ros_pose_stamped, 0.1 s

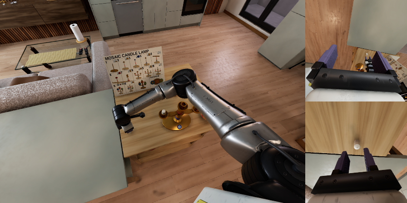R 495 -97 86, 0 0 -100, -99 17 0, 40. L 420 310 445, 0 0 -100, 93 -36 0, 94. Base. Camera 212 -46 754, 40 -36 -84, -66 -75 0
right_pose: {position: {x: 0.4949, y: -0.0968, z: 0.0855}, orientation: {x: 0.645, y: -0.764, z: -0.001, w: 0.001}}
right_gripper: {position: 0.0399}
left_pose: {position: {x: 0.4202, y: 0.3102, z: 0.4447}, orientation: {x: 0.825, y: 0.565, z: 0.000, w: 0.001}}
left_gripper: {position: 0.0940}
base: {forward: 0.0000, left: 0.0000, turn_left: 0.000}

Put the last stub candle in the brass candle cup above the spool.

right_pose: {position: {x: 0.4931, y: -0.0966, z: 0.0636}, orientation: {x: 0.645, y: -0.764, z: -0.001, w: 0.001}}
left_pose: {position: {x: 0.4202, y: 0.3103, z: 0.4447}, orientation: {x: 0.825, y: 0.565, z: 0.000, w: 0.001}}
base: {forward: 0.0001, left: 0.0001, turn_left: 0.000}
